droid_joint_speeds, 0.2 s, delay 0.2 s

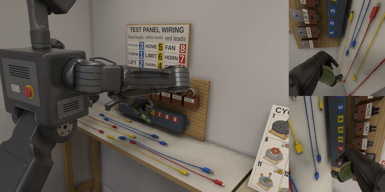R joints 85 36 -111 131 27 -110 66, 418 -209 107, 17 -69 -71, 97 24 0, 16, tips 15 25 124, 15 69 125, 6 43 74, -10 40 66, -22 39 60. L joints 102 28 -130 131 36 -101 82, 417 209 106, 18 69 -70, -97 25 -1, 16, tips 15 -25 124, 15 -68 125, 7 -44 74, -10 -41 66, -22 -39 59. Torso joints 411. Base. Camera -467 -751 509, 81 53 -27, 55 -84 1

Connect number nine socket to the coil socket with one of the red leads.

[0.23, -0.90, -0.24, -0.64, 0.75, -0.07, 0.70, 0.83, 0.000, 0.000, 0.000, 0.000, 0.000, 0.000, 0.000, 0.000, 0.000, 0.000, 0.000, 0.000, 0.000, 0.000, 0.000, -0.25, 0.81, 0.16, -0.17, -0.53, 0.32, -0.64, 0.83, 0.000, 0.000, 0.000, 0.000, 0.000, 0.000, 0.000, 0.000, 0.000, 0.000, 0.000, 0.000, 0.000, 0.000, 0.000, 0.000, 0.000, 0.000, 0.00]
